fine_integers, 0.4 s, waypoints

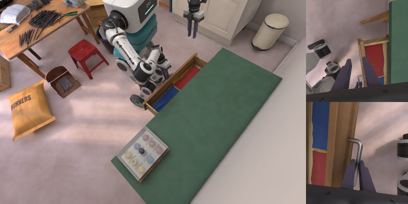R 324 -129 692, 31 -8 -95, -92 23 -32, 12. L 386 139 907, 10 -13 -99, 96 -25 13, 31. Base. Camera 664 -753 1702, -30 35 -89, 87 49 -10
32443,-12892,69237,-17922,23007,-3815,1186,38617,13944,90674,23578,18116,10,3101,0,0,0

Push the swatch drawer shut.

41894,-15354,69223,-17689,22974,-4044,834,38678,13937,90643,23584,18123,-2,3101,-6,3,0
